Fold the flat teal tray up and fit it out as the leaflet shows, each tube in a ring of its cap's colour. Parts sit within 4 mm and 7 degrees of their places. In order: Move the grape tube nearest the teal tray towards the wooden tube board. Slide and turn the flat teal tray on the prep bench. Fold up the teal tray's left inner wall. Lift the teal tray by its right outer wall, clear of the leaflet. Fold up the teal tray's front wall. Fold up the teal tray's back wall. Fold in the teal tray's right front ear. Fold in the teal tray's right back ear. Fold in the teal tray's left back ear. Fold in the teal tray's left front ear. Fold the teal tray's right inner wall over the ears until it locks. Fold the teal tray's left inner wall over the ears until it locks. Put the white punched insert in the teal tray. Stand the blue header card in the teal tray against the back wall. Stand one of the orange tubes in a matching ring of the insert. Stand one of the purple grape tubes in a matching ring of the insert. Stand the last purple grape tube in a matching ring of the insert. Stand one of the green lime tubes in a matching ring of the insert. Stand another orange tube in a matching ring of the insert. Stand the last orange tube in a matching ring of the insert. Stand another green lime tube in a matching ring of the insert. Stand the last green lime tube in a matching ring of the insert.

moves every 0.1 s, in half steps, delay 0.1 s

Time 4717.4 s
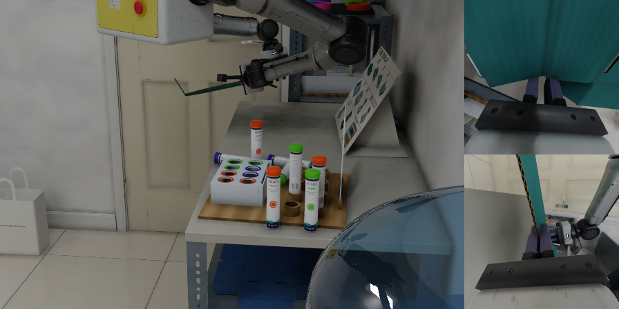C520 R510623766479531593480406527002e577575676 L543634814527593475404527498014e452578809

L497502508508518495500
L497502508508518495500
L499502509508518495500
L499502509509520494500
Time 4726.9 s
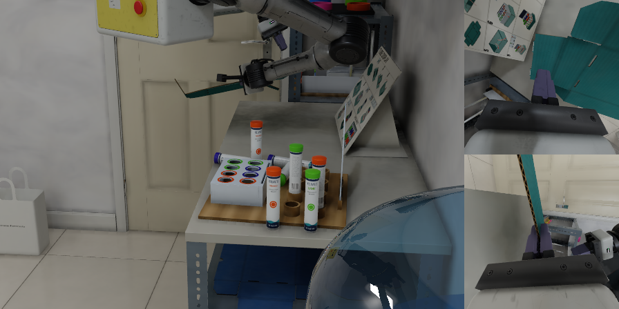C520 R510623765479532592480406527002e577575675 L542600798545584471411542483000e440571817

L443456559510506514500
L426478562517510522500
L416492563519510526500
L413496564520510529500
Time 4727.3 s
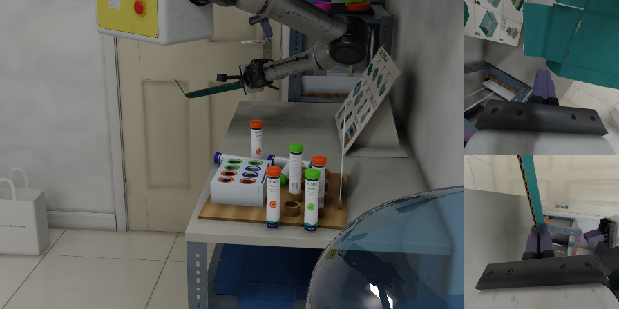C520 R510623765479532592480406527002e577575675 L528593811532592479405531493000e432563823

L411496565520510529500
L413494564520512529500
L414496562520512529500
L422496558519510526500e462468512
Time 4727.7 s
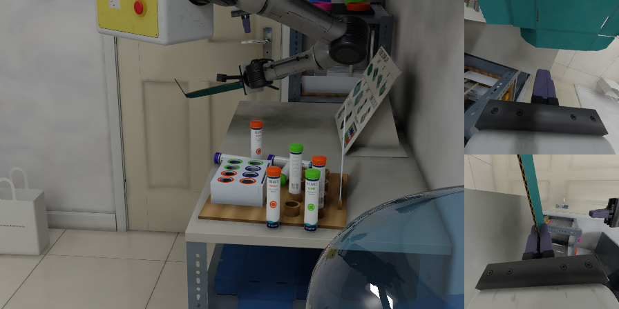C520 R509623765479532592480406527002e577575675 L509592825511599492401511504000e423556826

L438496546516506519500
L457496532510504514500
L479498515505504508500
hold
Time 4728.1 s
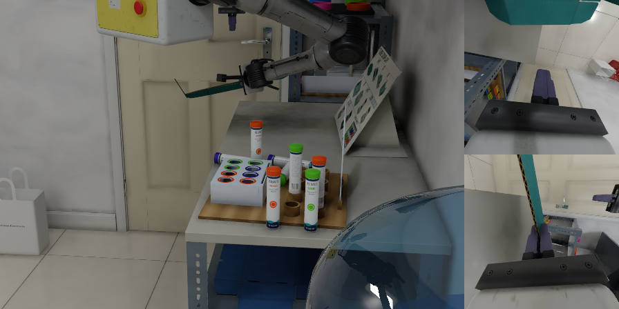C520 R509623765479532592480406527002e577575675 L499592833500600500400500508000e418552827

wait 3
L500500500
R496500502 L494500501500498500500 B500500498
R492500505500498500500 L488500504 B500500495
R490500508500496500500 L482500506500496500500 B500500492
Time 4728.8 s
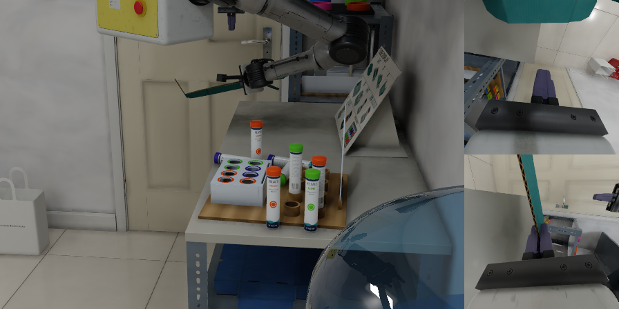C520 R509623765479532592480406527002e577575675 L499592833500600500400500508000e417552828

R489500510500494500500 L479500508500496500500 B500500490
R485498512500494500500 L473500509500494500500 B500500487
R482498514500494500500e495496523 L467500512500494500500 B500500484
R479500515500494500500e494496525 L462500512500492500500 B500500481
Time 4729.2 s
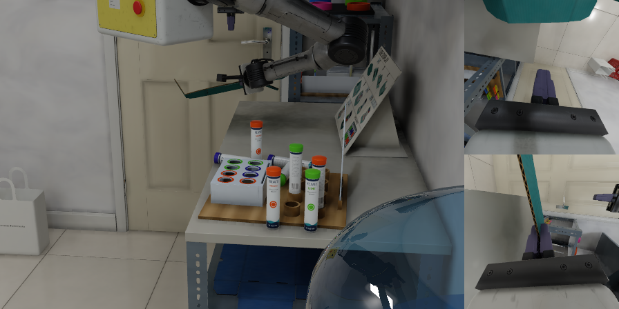C520 R509623766478532592479406528002e575575674 L498592833500600500400500508000e417552829

R478500517500492500500e492500524 L459502512500492500500 B500500480
R477500519500492500500e492500524 L456502515500492500500 B500500479
R477500519500490500500e493498526 L453500515500492500500 B500500478
R474500519502490501500e493500526 L453498515500490500500 B500500477
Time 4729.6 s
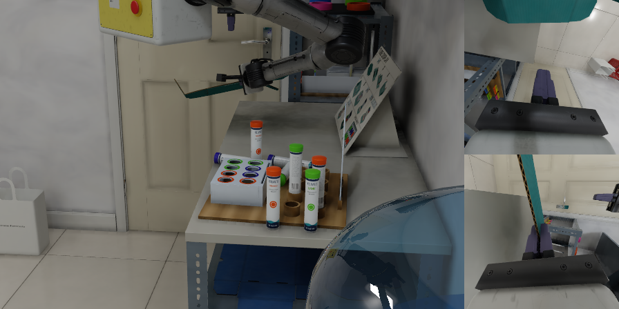C520 R509623766478532592479406528002e573574671 L498592833500600500400500508000e417551831

R474500519502492501500e491502525 L456500515500490500500 B500500477
R475498517500492500500e491500525 L456500515500492500500 B500500478
R478498517500492500500 L457500513499492502500 B500500480
R480500518500492500500 L461500514499492502500 B500500481
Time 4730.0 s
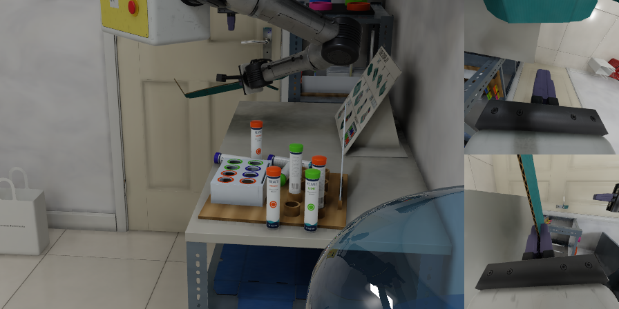C520 R509623765478532592480406528002e570574668 L498592833500600500400500508000e417550833

R481500516500492500500 L465500511500494500500 B500500482
R483500513500494500500 L469500512500494500500 B500500484
R486500510500496500500 L473500509500494500500 B500500487
R489498507500496500500 L480500506500496500500 B500500490
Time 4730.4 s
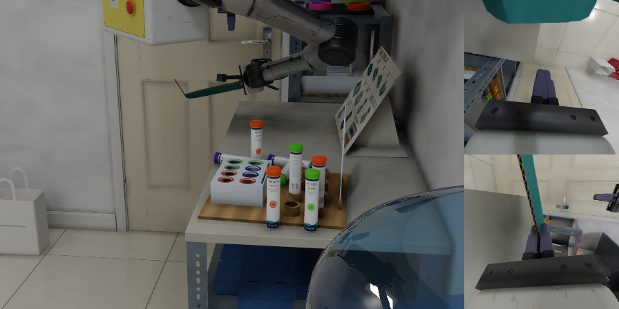C520 R509623765478532592480406528002e568575666 L499592833499600500400499508000e417549835

R492498505 L485500505 B500500494
R498500503 B500500497
hold
R500500500
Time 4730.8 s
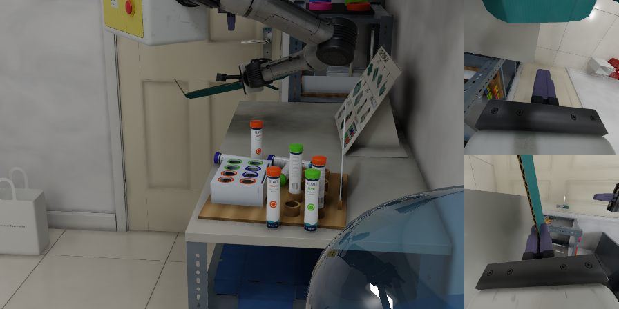C520 R509623765479532592480406528002e567574666 L499592833499600500400499509000e417548835

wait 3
R500498500
Re503500502 L500498500e500506500
Re507502504 Le500512500
Re509504505 Le502516501
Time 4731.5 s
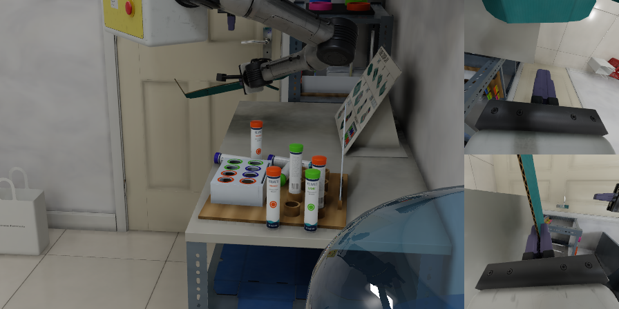C520 R509623765479532592480406528002e568575666 L499592833499600500400499509000e417550835

Re509504505 Le502518501
Re510504506 Le502520501
R500498500e510504506 Le502524501
Re510504506 Le503526502
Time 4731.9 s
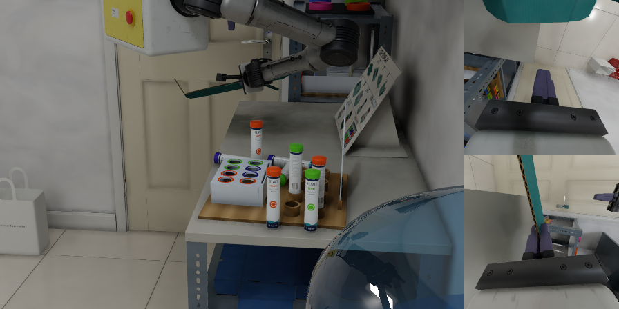C520 R509623765479532592480406528002e570575668 L498592833499600500400499509000e418554835

Re510506506 Le503526502
Re510508506 Le506530501
Re510506506 Le506532501
Re509504505 Le506530501
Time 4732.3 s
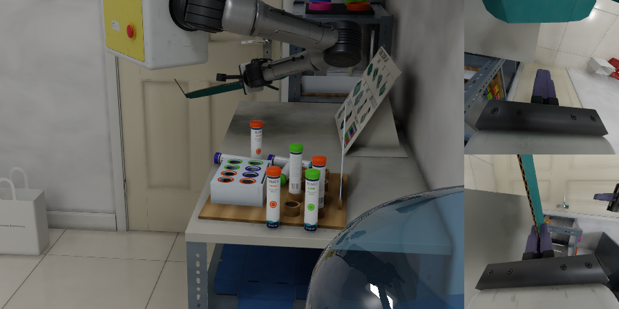C520 R509623765479532592480406528002e573576669 L498592833499600500400499509000e419560836

Re507504504 Le506526501
Re507506504 Le506524501
Re507506504 Le507526500
R500500500e505504503 Le506522501
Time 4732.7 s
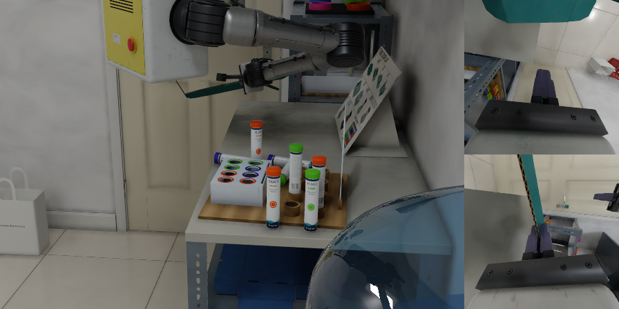C520 R509623765479532592480406528002e574577670 L498592833499600500400499509000e420566836

L500500500
R499500502e502502501 Le503512499
L500502500
hold
